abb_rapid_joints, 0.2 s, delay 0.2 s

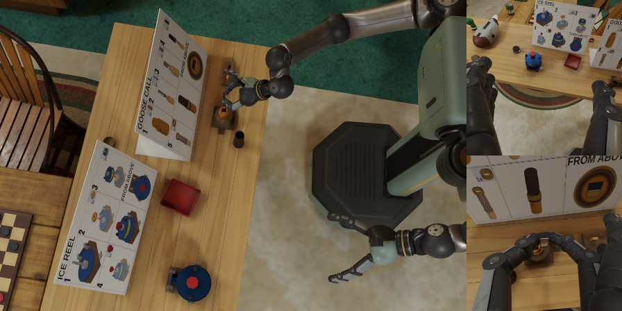R joints 55 4 -43 79 -77 -84 -148, 705 -17 153, 69 -10 -72, -12 -99 3, 8, tips 0 -14 144, 23 81 144, 0 12 147, -23 82 144. L joints 87 120 -42 140 -65 5 -146, 411 482 457, 86 8 -50, 7 -100 -4, 126, tips 0 76 145, 23 -74 147, 0 -74 147, -23 -74 147. Torso joints 742. Base. Camera 691 613 1650, -1 -28 -96, -100 -7 3
T_ROB_R: MoveAbsJ [54.5,4.2,-43.0,79.4,-76.7,-83.8,-147.6], vmax, fine, tool0;
T_ROB_R: g_MoveTo 8.0;
T_ROB_R: Set_thumb [0.0,-13.8,144.5];
T_ROB_R: Set_index [23.0,80.6,144.1];
T_ROB_R: Set_middle [0.0,11.9,146.5];
T_ROB_R: Set_ring [-23.0,81.9,143.8];
T_ROB_L: MoveAbsJ [87.3,120.4,-42.3,139.6,-64.9,5.3,-146.4], vmax, fine, tool0;
T_ROB_L: g_MoveTo 126.1;
T_ROB_L: Set_thumb [0.0,75.8,144.9];
T_ROB_L: Set_index [23.0,-74.1,146.5];
T_ROB_L: Set_middle [0.0,-74.1,146.5];
T_ROB_L: Set_ring [-23.0,-74.1,146.5];
Set_torso [741.9];
Set_base [0.0,0.0,0.0];

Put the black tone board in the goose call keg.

T_ROB_R: MoveAbsJ [54.8,1.3,-43.0,76.2,-73.3,-85.0,-151.3], vmax, fine, tool0;
T_ROB_R: g_MoveTo 0.0;
T_ROB_R: Set_thumb [0.0,0.2,138.5];
T_ROB_R: Set_index [23.0,77.4,145.1];
T_ROB_R: Set_middle [0.0,-11.2,135.5];
T_ROB_R: Set_ring [-23.0,79.0,144.6];
T_ROB_L: MoveAbsJ [87.3,120.4,-42.4,139.5,-64.8,5.2,-146.4], vmax, fine, tool0;
Set_base [0.0,-0.1,0.0];
